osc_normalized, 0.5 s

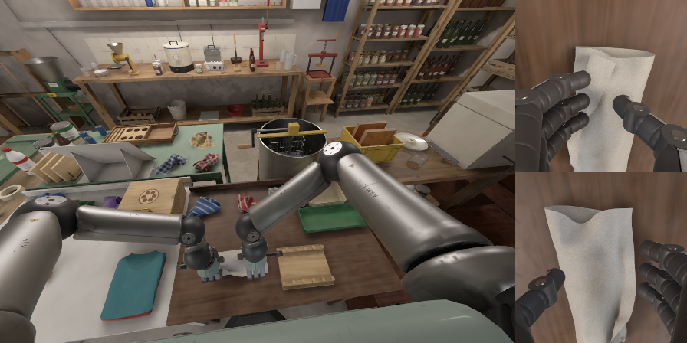R 346 -20 79, 13 -1 -99, -99 -1 -13, 71, tips 0 -45 145, 23 44 147, 0 44 147, -23 44 147. L 346 138 73, 14 -1 -99, 99 0 14, 22, tips 0 21 145, 23 -19 147, 0 -19 147, -23 -19 147. Base. Camera 135 -8 817, 68 -8 -73, -11 -99 0

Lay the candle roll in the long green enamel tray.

[0.017, -0.025, 0.032, 0.004, 0.063, 0.001, -0.76, 0.000, -0.096, 0.002, 0.000, 0.086, 0.002, 0.000, 0.087, 0.002, 0.000, 0.094, 0.002, -0.019, 0.006, -0.057, 0.006, 0.048, 0.012, 0.65, 0.000, 0.000, 0.000, 0.000, 0.000, 0.000, 0.000, 0.000, 0.000, 0.000, 0.000, 0.000, 0.000, 0.000, 0.000]
